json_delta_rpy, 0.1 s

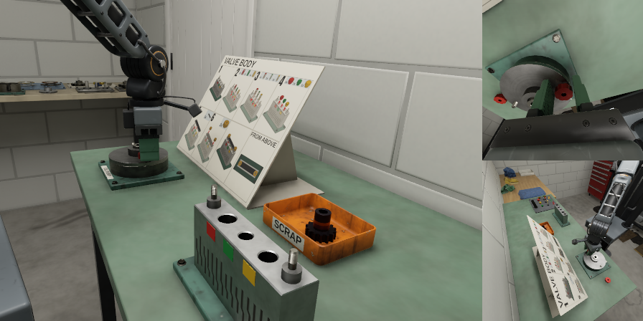R 459 168 66, 0 0 -100, -38 -92 1, 34. Camera 154 -492 297, 62 72 -33, 77 -64 4

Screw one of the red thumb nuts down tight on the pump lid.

{"arm": {"position": {"x": 0.1, "y": 0.8, "z": -0.1}, "rotation": {"roll": 0.0, "pitch": 0.0, "yaw": 7.4}}}
